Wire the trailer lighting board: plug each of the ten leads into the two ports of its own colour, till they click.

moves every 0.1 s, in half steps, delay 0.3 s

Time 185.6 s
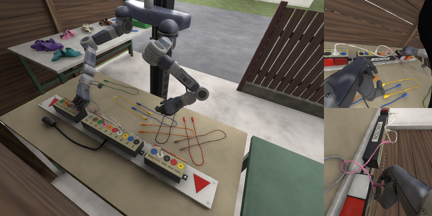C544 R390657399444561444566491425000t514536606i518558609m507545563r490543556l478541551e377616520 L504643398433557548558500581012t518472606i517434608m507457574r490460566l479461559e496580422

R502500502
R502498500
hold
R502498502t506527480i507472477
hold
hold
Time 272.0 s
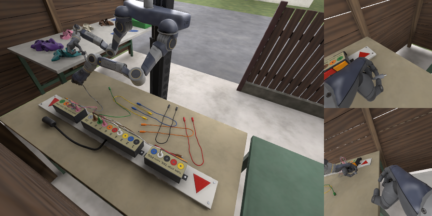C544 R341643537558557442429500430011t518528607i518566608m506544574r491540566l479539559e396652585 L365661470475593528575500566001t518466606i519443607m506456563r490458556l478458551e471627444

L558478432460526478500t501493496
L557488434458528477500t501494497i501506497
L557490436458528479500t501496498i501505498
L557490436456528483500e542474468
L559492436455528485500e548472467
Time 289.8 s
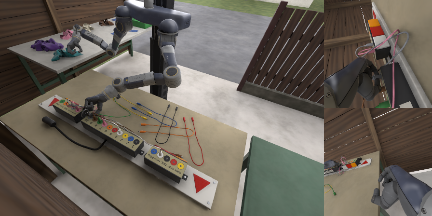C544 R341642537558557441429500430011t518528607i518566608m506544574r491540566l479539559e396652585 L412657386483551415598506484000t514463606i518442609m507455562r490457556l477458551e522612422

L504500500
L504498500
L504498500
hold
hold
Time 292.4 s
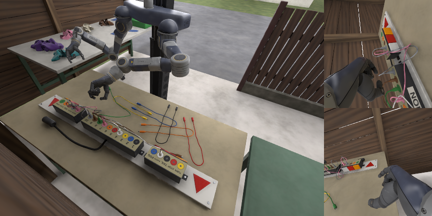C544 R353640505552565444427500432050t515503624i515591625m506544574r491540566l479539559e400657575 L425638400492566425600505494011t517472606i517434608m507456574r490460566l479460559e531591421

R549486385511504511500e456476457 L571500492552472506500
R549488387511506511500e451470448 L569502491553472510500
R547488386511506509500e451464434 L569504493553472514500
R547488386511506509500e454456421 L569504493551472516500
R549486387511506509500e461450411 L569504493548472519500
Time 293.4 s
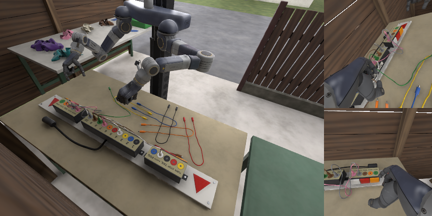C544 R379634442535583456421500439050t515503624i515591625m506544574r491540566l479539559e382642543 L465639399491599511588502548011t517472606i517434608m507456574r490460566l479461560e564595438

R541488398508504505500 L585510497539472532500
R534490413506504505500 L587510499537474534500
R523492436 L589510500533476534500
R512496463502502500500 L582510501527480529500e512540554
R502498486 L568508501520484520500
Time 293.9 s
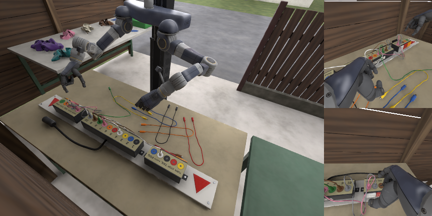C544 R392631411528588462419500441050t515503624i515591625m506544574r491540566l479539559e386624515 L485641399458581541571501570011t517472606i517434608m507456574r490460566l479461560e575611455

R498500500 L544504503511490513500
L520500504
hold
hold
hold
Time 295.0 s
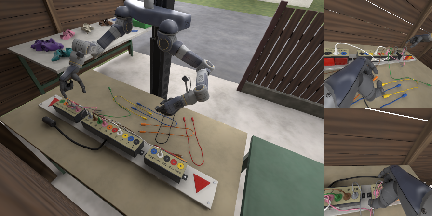C544 R395630401526589463418500442050t515503624i515591625m506544574r491540566l479539559e391618507 L504643399433557547557500582011t517472606i517434608m507456574r490460566l479461560e578622469

hold
B500502503
B500507512
B501515526
B501524540
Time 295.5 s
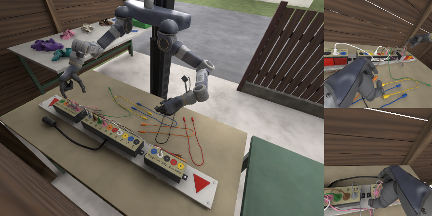C544 R395630401526589463418500442050t515503624i515591625m506544574r491540566l479539559e391618507 L504643399433557547557500582011t517472606i517434608m507456574r490460566l479461560e578622469

B501531552
B501536561
B501540567
B501543572
B501544574
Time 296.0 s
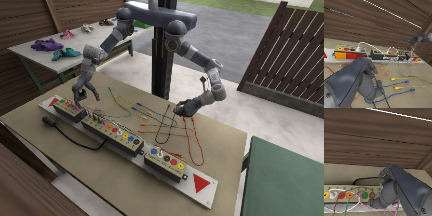C544 R424630383531589467427501432050t515503624i515591625m506544574r491540566l479539559e403618490 L532643395427557537546500589011t517472606i517434608m507456574r490460566l479461560e593622473

B501543573
B500541570
B500537564
B501532555
B501526544
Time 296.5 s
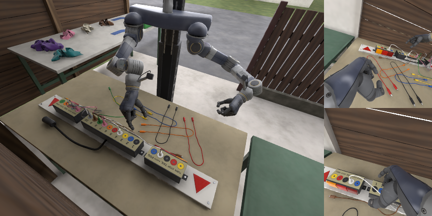C544 R489630357539589477448500414050t515503624i515591625m506544574r491540566l479539559e439618455 L590643398419557516520500598011t517472606i517434608m507456574r490460566l479461560e626622490

B501519532
B501510518
hold
hold
hold
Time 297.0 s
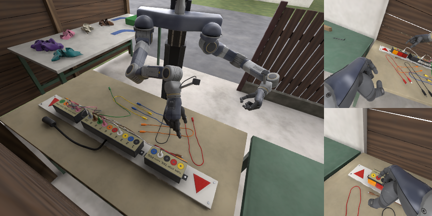C544 R533630351542589484464500407050t515503624i515591625m506544574r491540566l479539559e469618437 L625643409418557502502500600011t517472606i517434608m507456574r490460566l479461560e647622508

hold
hold
hold
hold
hold
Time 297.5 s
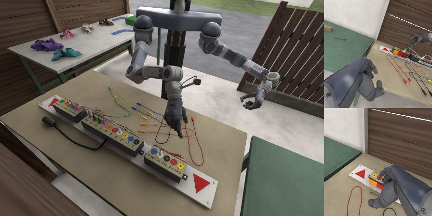C544 R532630351542589484464501407050t515503624i515591625m506544574r491540566l479539559e471618436 L624643409418557502502500600011t517472606i517434608m507456574r490460566l479461560e647622508

hold
hold
R500524504
R502554504
R502580504
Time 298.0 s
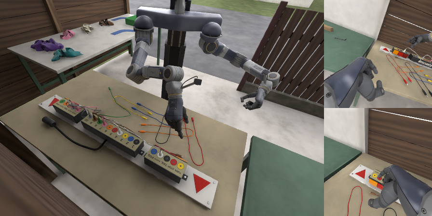C544 R533630351542589484464500407050t515503624i515591625m506544574r491540566l479539559e471618436 L624643409418557502502500600011t517472606i517434608m507456574r490460566l479461560e648622509

R502594504
R502596504
R504588504498498500500e498534520
R503570506
R500550504
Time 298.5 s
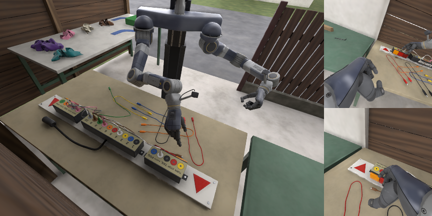C544 R533649351542589484464501407050t515503624i515591625m506544574r491540566l479539559e471627440 L625643409418557502502500600011t517472606i517434608m507456574r490460566l479461560e648622508

R500526504
hold
hold
hold
hold
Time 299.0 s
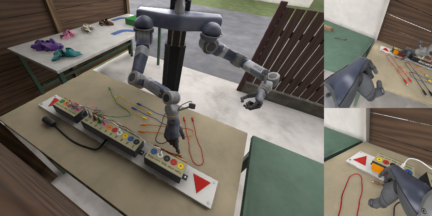C544 R534663352542589484465500406050t515503624i515591625m506544574r491540566l479539559e471633444 L625643409418557502502500600011t517472606i517434608m507456574r490460566l479461560e648622508

hold
R496508496511502495500
R495520491521504490500
R497526494521502490500
R498526498517502494500
R498522500
R498520502
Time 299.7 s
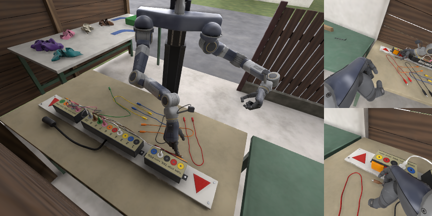C544 R534666351546588492463511408050t515503624i515591625m506544574r491540566l479539559e472632443 L625643409418557502502500600011t517472606i517434608m507456574r490460566l479461560e648622508

R499516506500500500500
R501510510
R504504517
R506500521
R506500523
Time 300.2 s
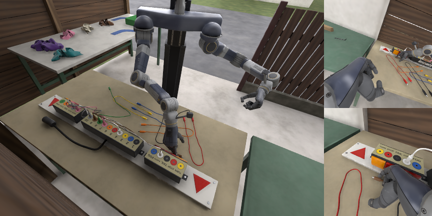C544 R534672351548588497463517409050t515503624i515591625m506544574r491540566l479539559e475631443 L625643409418557502502500600011t517472606i517434608m507456574r490460566l479461560e648622509

R506500523
R506500521
R506500519
R503500512i500499500
hold
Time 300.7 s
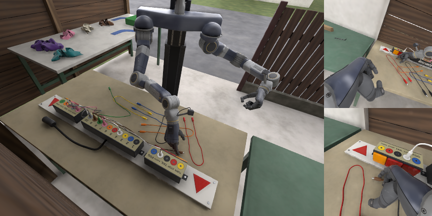C544 R536672356547588496463516409050t515503624i515591625m506544574r491540566l479539559e473634445 L625643409418557502502500600011t517472606i517434608m507456574r490460566l479461560e648622508

Ri500498501
hold
Rt500501499i500495496
R497500494496500502500t501507494i500489486
R494500485490500503500t501512485i501489483
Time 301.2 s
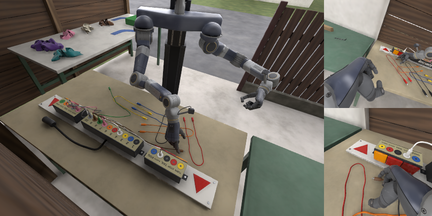C544 R537672358547588496463516409050t515503624i515591626m506544574r491540566l479539559e473636446 L625643409418557502502500600011t517472606i517434608m507456574r490460566l479461560e648622508

R492500483485500504500t500510484i501491487e494496497
R490500483485500506500t500509489i501491495
R490498483485500504500t501510495i501491499
R492500485487500505500t501509498i500495500
R495506491492500503500t501508499i501495500
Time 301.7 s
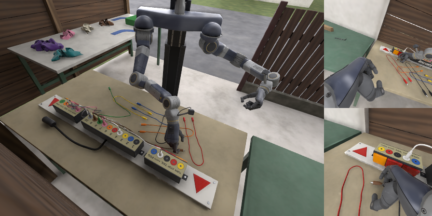C544 R535673354545589490463508408029t516516609i516575608m506544574r491540566l479539559e472635446 L625643409418557502502500600011t517472606i517434608m507456574r490460566l479461560e648622508

R500508498t500502499i501494498m500500499r500500499l500500499
R502512502t499496500i500497500m499500500r499500500l500499500
R502512502t500500501
R502512500t501503501r500500501
R502510500t501504500
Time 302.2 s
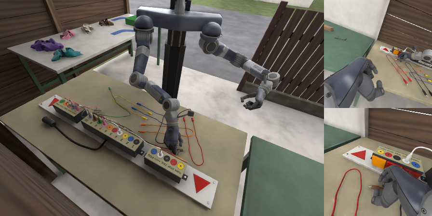C544 R534675351542589483463500407013t517526606i518565607m506544574r490540565l478539559e472636446 L625643409418557502502500600011t517472606i517434608m507456574r490460566l479461560e648622508

R502510502t501508497i502492497m501500499r500501499l501501499
R500508502t500501500i500501500m501500500r500501500l501500500
R500506502
R498504502i499504501r500500501
hold
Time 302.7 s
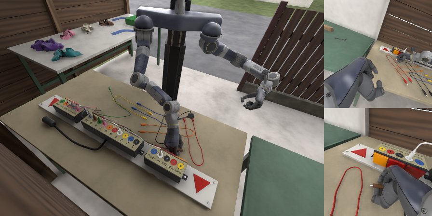C544 R535678351542589483463500407007t518531605i519561606m506543574r490540565l479539559e474636446 L625643409418557502502500600011t517472606i517434608m507456574r490460566l479461560e648622508

hold
Rt500498501
Rt499498501
hold
Rt499504501i500496501
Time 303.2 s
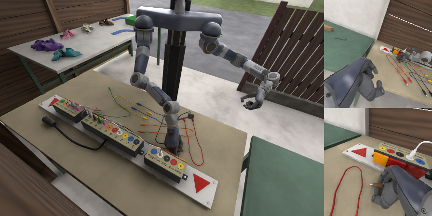C544 R535679351542589483463500407010t518530606i518565607m507543574r490540566l479539560e474636446 L625643409418557502502500600011t517472606i517434608m507456574r490460566l479461560e648622508

hold
Rt500504500i501495500
Ri501495500
Rt500502500i501495500
Rt499501500i500497500
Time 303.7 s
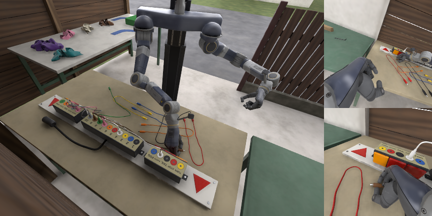C544 R535679351542589483463500407006t518532607i518562608m507543574r490540566l479539560e474636446 L625643409418557502502500600011t517472606i517434608m507456574r490460566l479461560e648622508

Rt500503498i501496498m500500499r500500499
Rt500508496i501491495m500500497r500500497l500500498
Rt501512494i502488493
Ri502489494m500500497r500500497l501500497
Rm500500497r500500497
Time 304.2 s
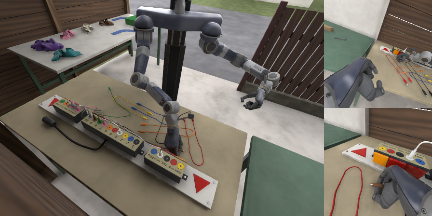C544 R535679351542589483463500407002t518534606i519558608m507543573r490540566l479539559e474636446 L625643409418557502502500600011t517472606i517434608m507456574r490460566l479461560e648622508

Rm500500497r500500497l501501497
Rm500500497r500500497
hold
Rm500500497r500501497l500500498
R498486502
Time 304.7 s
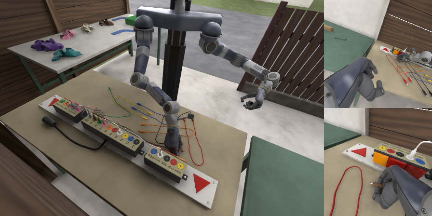C544 R535679351542589483463500407000t518535606i519556607m507544568r490540561l480539555e474636446 L625643409418557502502500600011t517472606i517434608m507456574r490460566l479461560e648622508

R498458502m500500497l500501498
R500426500502496504500t501509495i502491495m500501498r499501498
R500404500503486510500t500505497i501494497m500501498l500501499
R498390502506476519500t500504498i501495498m500501499e496440463
R489386507507468529500r500501499l500501499e496426459
R474396517506462535500t500505497e487432468
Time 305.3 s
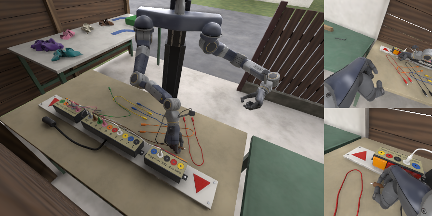C544 R535671351541590484464500407001t518535606i519557607m507544564r490541557l479540552e473634445 L625643409418557502502500600011t517472606i517434608m507456574r490460566l479461560e648622508

R452416531504458535500t500505498r500501499
R433444541502456536500t500505497
R424472548500456538500t500507497i501493497
R422492552498456538500t500508496i501492496
R422502552494456538500t500509495i501491495
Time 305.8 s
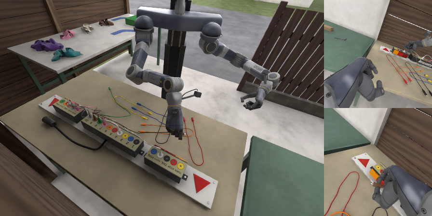C544 R529644354519598498493499400002t518534606i519557608m507545563r490542556l478542551e469619437 L625643409418557502502500600011t517472606i517434608m507456574r490460566l479461560e648622509

R422504552490456537500t500510494i501490494e424512530
R422506554486456537500t501511494i502489494e421514540
R422506556484456536500e420520550
R419506558482456534500e419524562
R413506557479456530500e417528580
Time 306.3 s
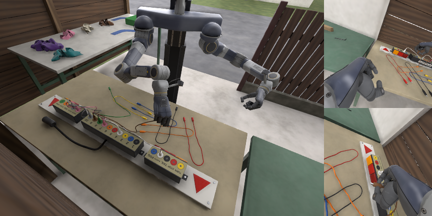C544 R507641367484598494534499406002t518534606i519556607m507545563r490543556l478542551e451621442 L625643409418557502502500600011t517472606i517434608m507456574r490460566l479461560e648622508

R409506559477458528500e417532600
R407508562477460526500e423534616
R405508564478462522500t501510495i500491495e433534634
R411506559480470518500t501511494i500490494e450528629
R427504546485480512500e466516609
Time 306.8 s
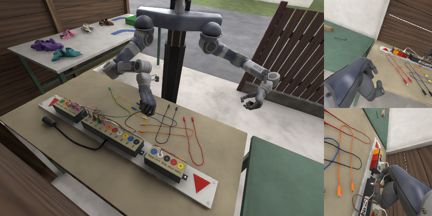C544 R484642381463586464569499428001t518534606i520556608m507545563r490543556l478542551e428628462 L625643409418557502502500600011t517472606i517434608m507456574r490460566l479461560e648622508

R451502529491488507500t501510495i502491495e482508572
R476500514t500506497i501495497r500501500
R496502504500498500500t500505498i501496498
hold
hold
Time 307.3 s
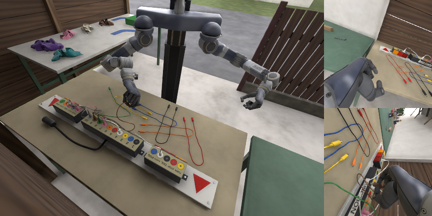C544 R463643394464572441585500447001t518534606i519556607m507545563r490543556l478542551e416634492 L624643409418557502502500600011t517472606i517434608m507456574r490460566l479461560e648622508

hold
R498498502 B498496500
B494485501
B488470501
B484458501
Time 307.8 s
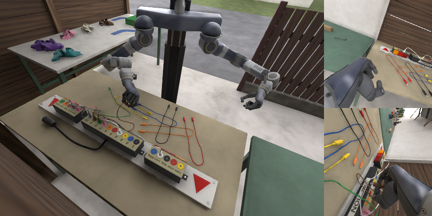C544 R463644394464572441586500448002t518534606i519557608m507545563r490543556l478542551e416635493 L624643409418557502502500600011t517472606i517434608m507456574r490460566l479461560e648622508

B482455501
B484460501
B488471501
B495487501
hold
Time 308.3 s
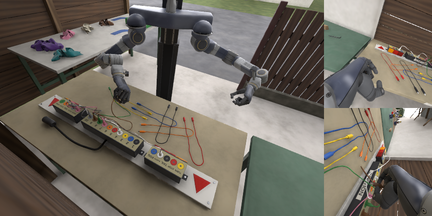C544 R447643402464572441586500448002t518534606i519557608m507545563r490543556l478542551e400634502 L609642418418557501502500600011t517472606i517434608m507456574r490460566l479461560e632622517

hold
hold
hold
hold
hold
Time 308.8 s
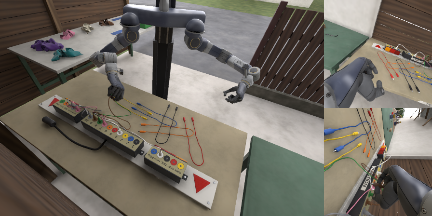C544 R441644405464572441586500449002t518534606i519557608m507545563r490543556l478542551e393634504 L603643421418557501502500600011t517472606i517434608m507456574r490460566l479461560e625622521

hold
hold
hold
R475498511498498502500
R445498520494494503500
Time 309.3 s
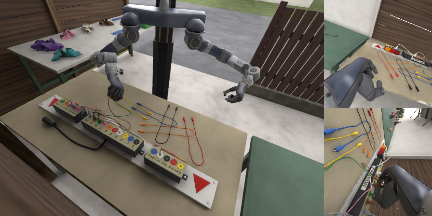C544 R441644406465572441586500449002t518534606i519557608m507545563r490543556l478542551e393634505 L602643422418557501502500600011t517472606i517434608m507456574r490460566l479461560e625622521

R418498531489488505500
R401498538487482507500
R389498540483478508500i501494497
R383496540479474508500
R382498533479472508500i501495497
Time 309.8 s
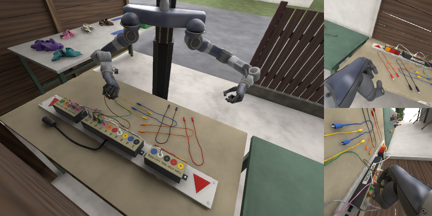C544 R431643409466569436588500453002t518534606i519557608m507545563r490543556l478542551e392634516 L603643421418557501502500600011t517472606i517434608m507456574r490460566l479461560e625622521

R381498523477474508500i501494497
R383498501479476506500t501507497i501493496
R390500480483480506500t501505497i501494497e483490456
R406512460489488505500t501507497e472480441
R423526449496494502500t500505498i501495498e477480435
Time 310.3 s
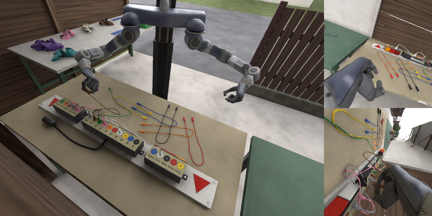C544 R400642417478553418596499474002t518534606i519557608m507545563r490543556l478542551e395636535 L602643422418557501502500600011t517472606i517434608m507456574r490460566l479461560e625622521

R452536459i501494497e489490449
R476536477t500507497i501493496e501502472
R491524493500502502500t501505498i501494497e503506490
Ri501495497
R500500502
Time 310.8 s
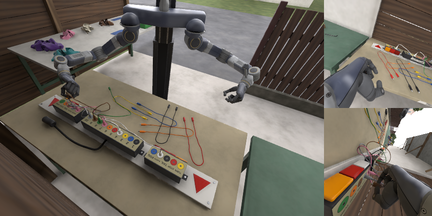C544 R377647407487546412599499485002t518534606i519557608m507545563r490543556l478542551e391633521 L602643421418557501502500600011t517472606i517434608m507456574r490460566l479461560e625622521

Ri500495497
hold
hold
R502498500
hold
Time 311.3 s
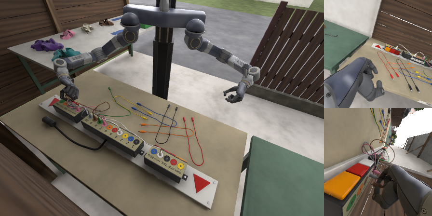C544 R376650406486546412599500484002t519534607i519556607m507545563r490543556l478542551e391633520 L602643422418557501502500600011t517472606i517434608m507456574r490460566l479461560e625622521

hold
hold
R502510500493500493500
R502518500487500489500
R502516500489500491500
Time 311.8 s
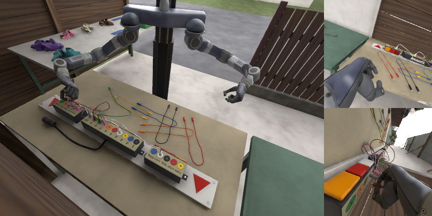C544 R376650406486546412599500484002t519534607i519556607m507545563r490543556l478542551e391633520 L602643422418557501502500600011t517472606i517434608m507456574r490460566l479461560e625622521

R500510502
R500506502
R502504502
R500506502
R500508502502500500500
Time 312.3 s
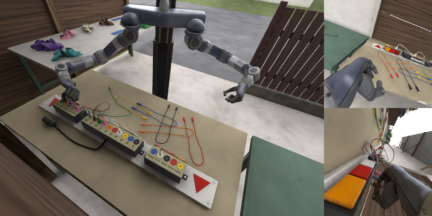C544 R376653406488540409599493484002t519534607i519556607m507545563r490543556l478542551e394638519 L602643421418557501502500600011t517472606i517434608m507456574r490460566l479461560e625622521

R500508502514500498500
R500508502526498497500
R500506502531498495500t500506497i501494497e469456485
R500504502531498495500t501508496i501493496
R500504502521498496500t501509495i502491496
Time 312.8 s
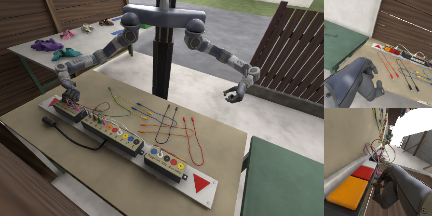C544 R376655406489547412599493484002t518534607i519556607m507545563r490543556l478542551e394637518 L602643422418557501502500600011t517472606i517434608m507456574r490460566l479461560e625622521

Rt502510495i502490495
Rt502512494i502489494
Ri502488494
Rt503515492i503486492
R499504506500500496500t504524485i505479485m500500501r500499501l500500501
